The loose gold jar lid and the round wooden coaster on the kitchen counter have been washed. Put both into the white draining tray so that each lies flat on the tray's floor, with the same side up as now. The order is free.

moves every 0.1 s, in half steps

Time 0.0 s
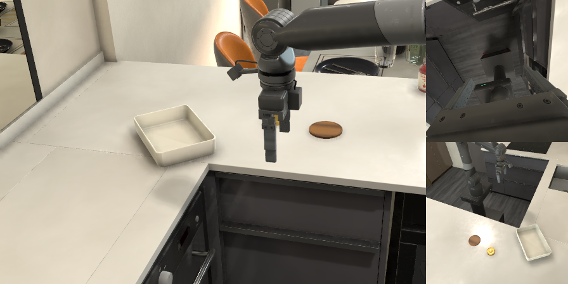C530 R520654512499600500530500595110e608586465

hold
R505504514
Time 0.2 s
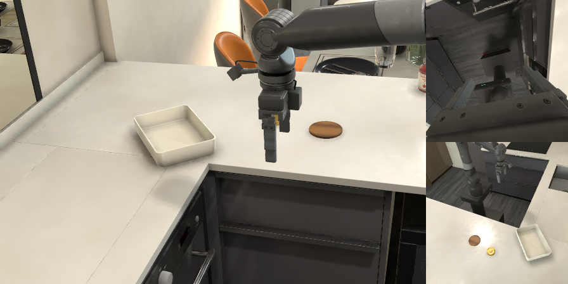C530 R520654512499600500530500595110e608586465

R513510533501502502500
R521518557
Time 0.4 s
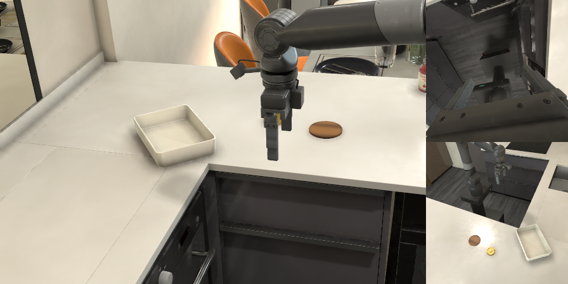C530 R522655517499600500531500595110e608586465

R527524575501502504500
R533530588501504504500
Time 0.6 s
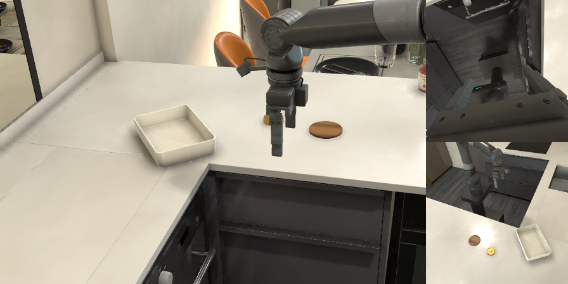C530 R524657523498600500532500595110e606586466

R536532596504504505500
R537534600504504505500
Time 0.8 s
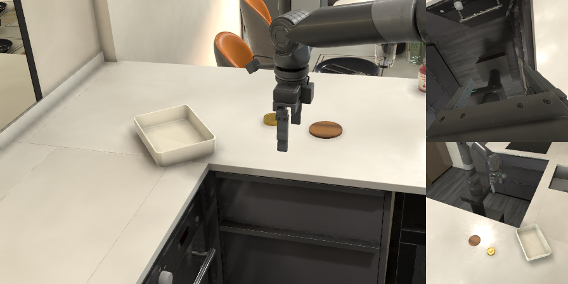C530 R528661533496600501533500594110e604586468

R538534602502504506500
R537534603501504504500
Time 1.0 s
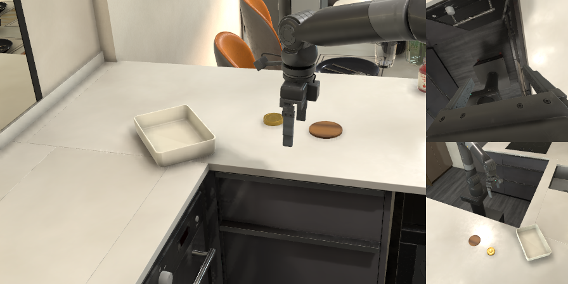C530 R533665547493600502535501594110e601586471

R538534602502504503500
R537534600504506505500
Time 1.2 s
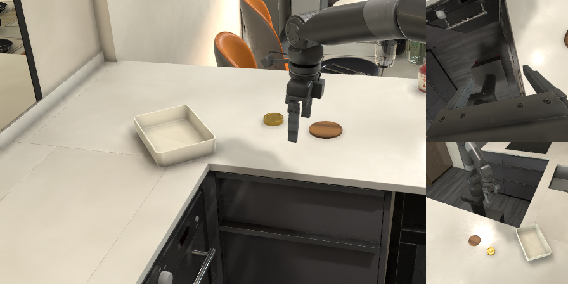C530 R535668555493600502536501593110e597587475

R537532600504506505500
R537534600504504505500
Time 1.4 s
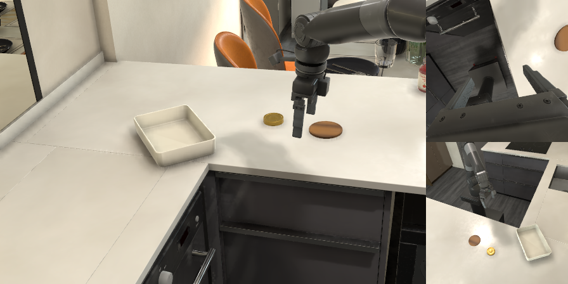C530 R540673569490599504538500592110e592588480

R537534603504504505500
R538534602504504505500
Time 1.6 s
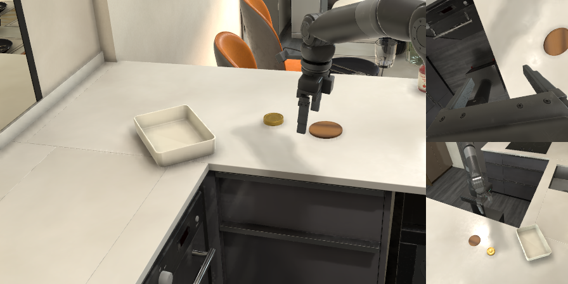C530 R544676580489599505539500592110e588589487

R537534600504504505500
R537534600504504505500
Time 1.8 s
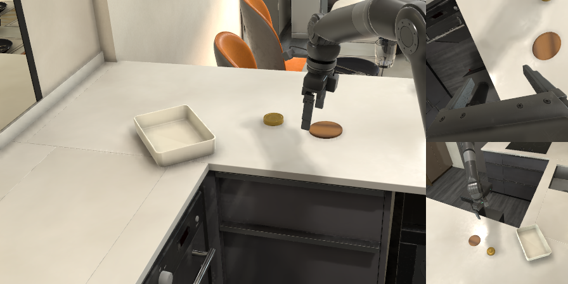C530 R548680591487599506541500591110e584592494

R535536602502504503500
R537538600501504504500
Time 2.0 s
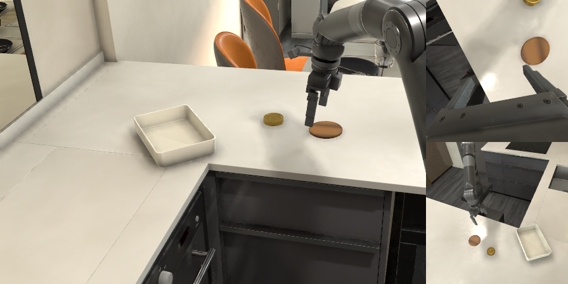C530 R552684602486599506542500591110e581595502

R536542599502506506500
R536548596504506505500
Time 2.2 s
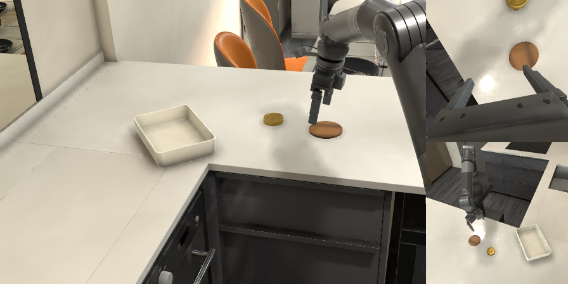C530 R556689612484598507544501590110e579599512

R534554593504504505500
R530558578504504505500
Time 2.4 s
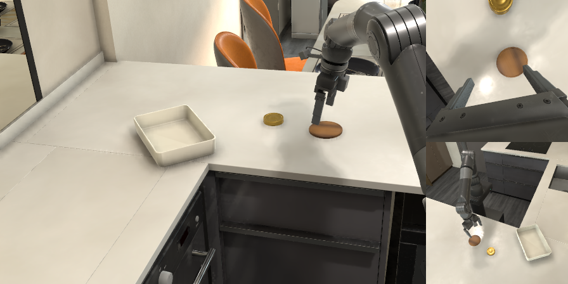C530 R559695622482598508545500589110e578605521

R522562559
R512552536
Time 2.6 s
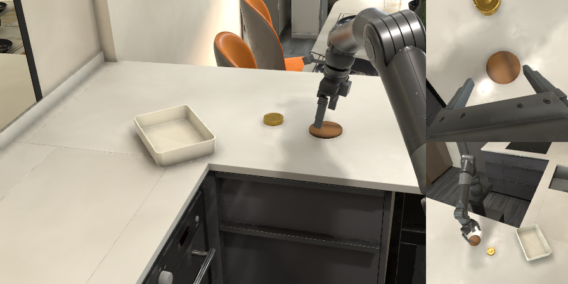C530 R561701628482598509546500589110e578609527

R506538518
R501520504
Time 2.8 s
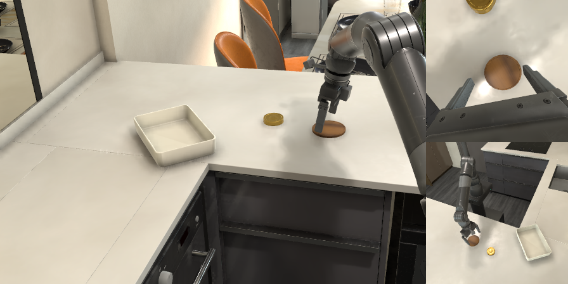C530 R562704629482598509546500589110e578611530

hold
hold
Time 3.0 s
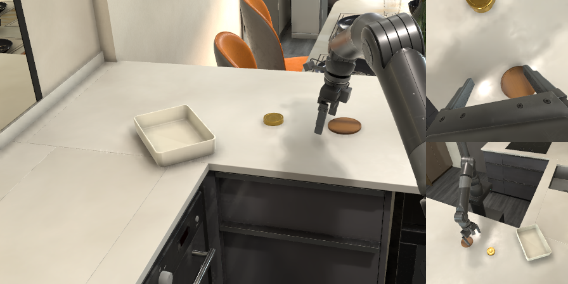C530 R562705629482598509546500589110e578612530

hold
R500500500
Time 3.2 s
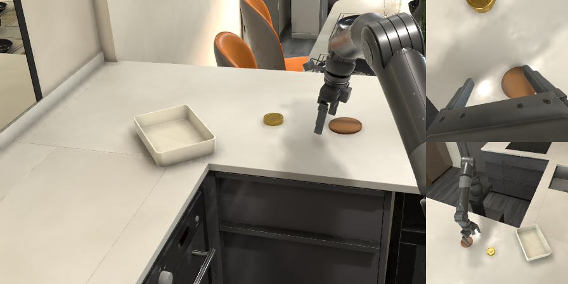C530 R562705629482598509546500589110e578612530

hold
hold
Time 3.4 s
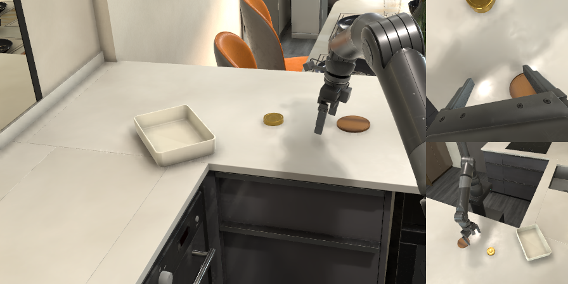C530 R562705629482598509546500589110e578612530

R527500509
R555502518
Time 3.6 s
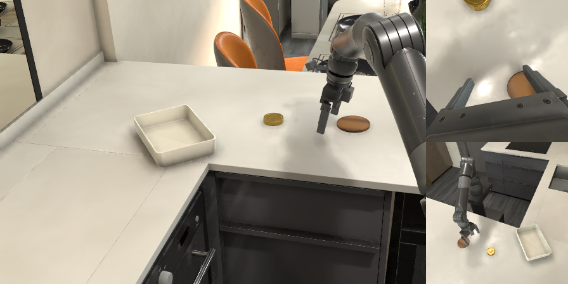C530 R565705630482598509546500589110e578612531

R572504525
R566506523
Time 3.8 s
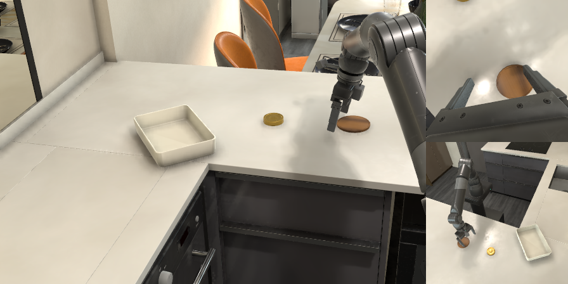C530 R573706633482598509546500589110e581613533

R544506514
R514506505501500502500
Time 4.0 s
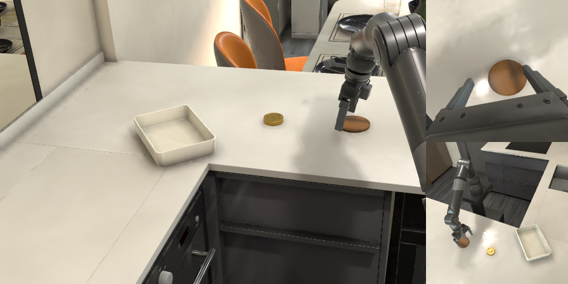C530 R576707634482598509546500589110e584614535

hold
hold
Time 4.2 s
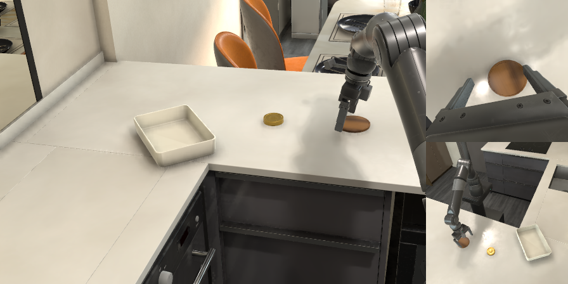C530 R576707634481598510546500589110e584614535

hold
R523498507
R545498513
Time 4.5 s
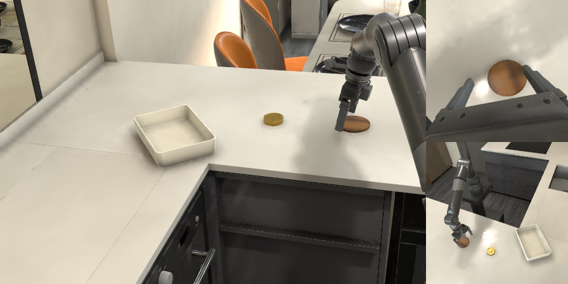C530 R578707635481598510546500589110e585614535

R537502512
R511504504
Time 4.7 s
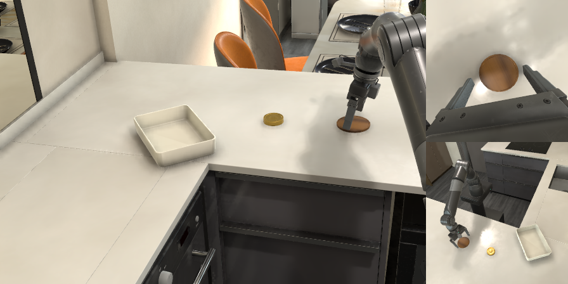C530 R583707636481598510546500589110e587615537

R500502500499500498500
hold
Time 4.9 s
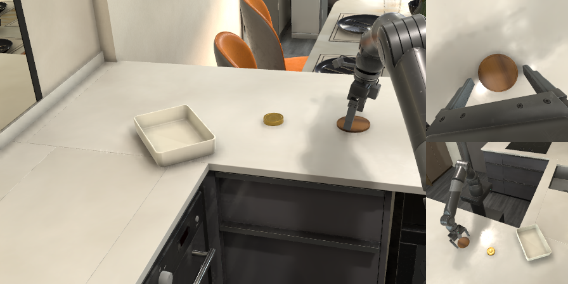C530 R583707636481598510546500589110e586615537

hold
R500500500
hold
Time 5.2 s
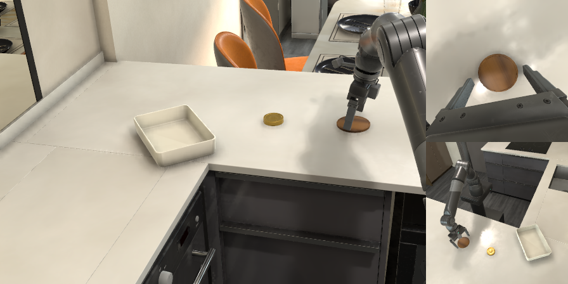C530 R583707636482598509546500589110e586615537

R498504501
R497510502
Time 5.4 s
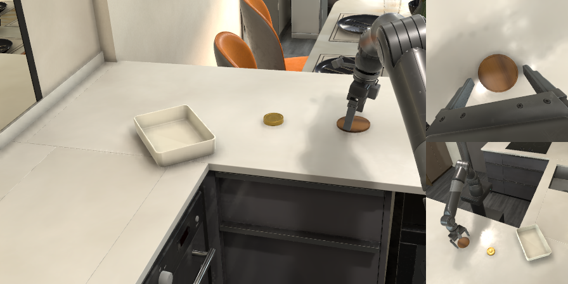C530 R582708636482598509546500589110e586615537

R498512501
R500510500
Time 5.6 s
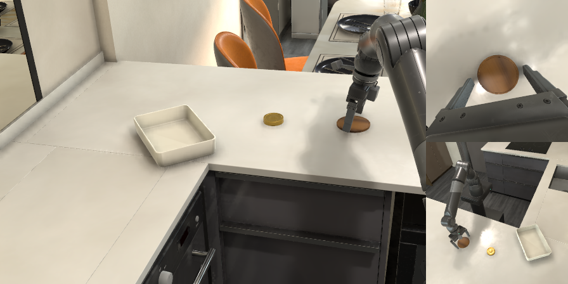C530 R582709636482598509546500589110e586616538

R500510500
R499512498
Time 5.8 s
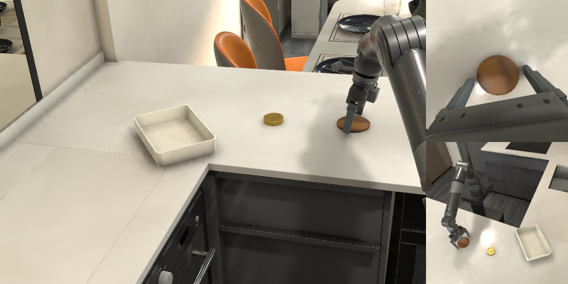C530 R582711636482598509546500589110e586616538

R500512500
R500510500
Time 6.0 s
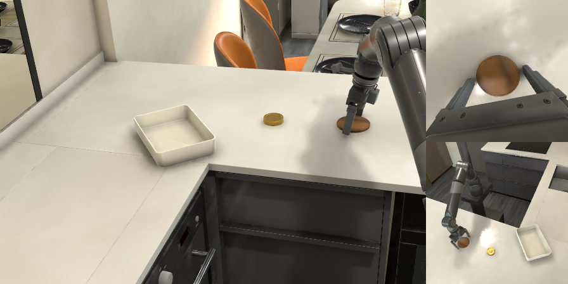C530 R582711636482598509546500589110e586616538

R500500500
hold
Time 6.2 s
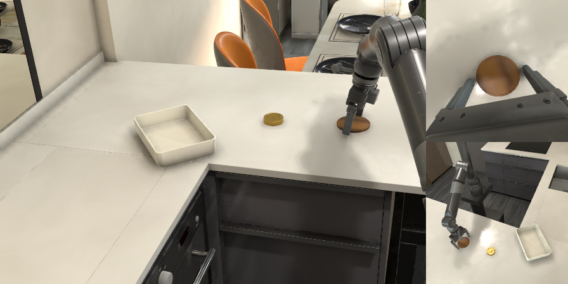C530 R582711636482598509546500589110e586616538

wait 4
R500498500500500500472
hold
hold
R500498500
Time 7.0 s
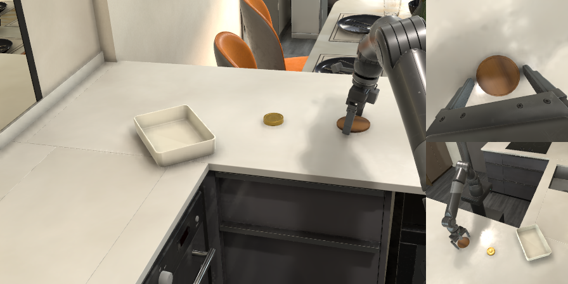C530 R582711636482598509546500589108e586616538

hold
hold
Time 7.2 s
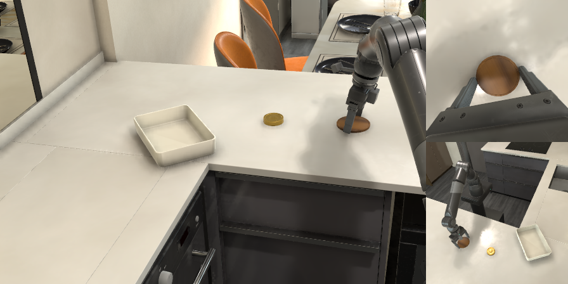C530 R582711636482598509546500589093e586616538

hold
hold
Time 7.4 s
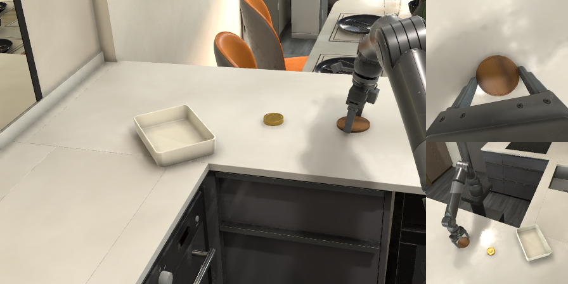C530 R582711636482598509546500589092e586616538

R500478500
R497452500
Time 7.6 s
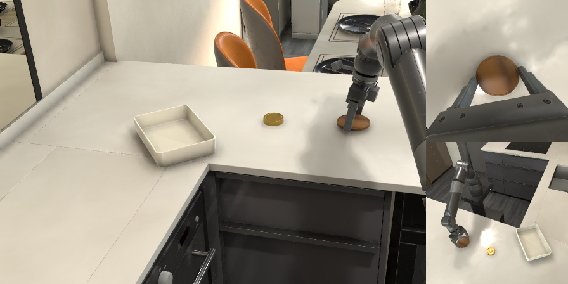C530 R582708636482598509546500589092e586616538

R488430497
R472422496
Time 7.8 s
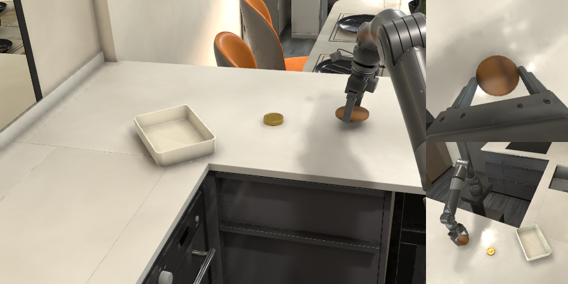C530 R580700636482598510546500589092e586614536

R447424493
R423438491
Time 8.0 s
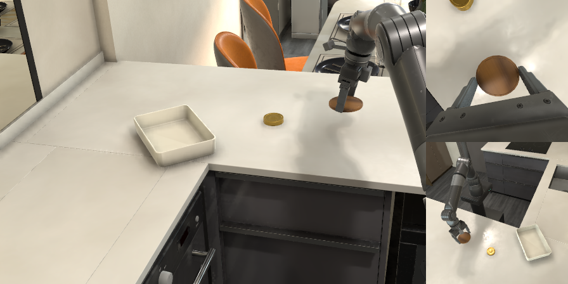C530 R574692635482598509546500589092e585612533

R406458486
R398478485
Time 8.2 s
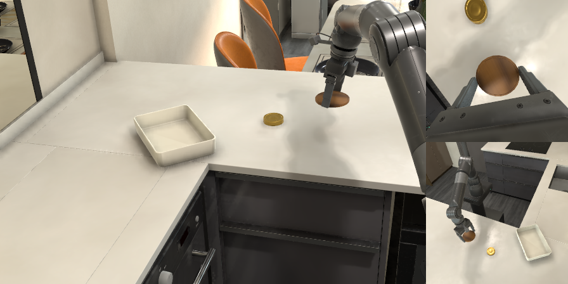C530 R563689633482598509546500589092e581611531

R393490486
R393496486
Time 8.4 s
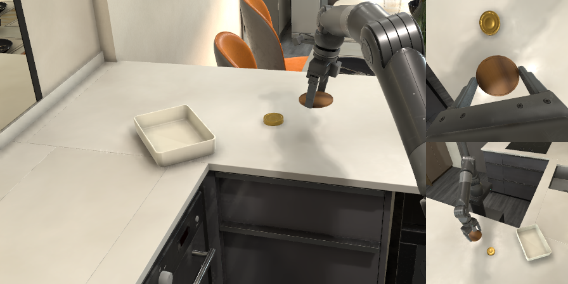C530 R552688632482598509546500589092e577611529

R394500483501500502500
R392500485
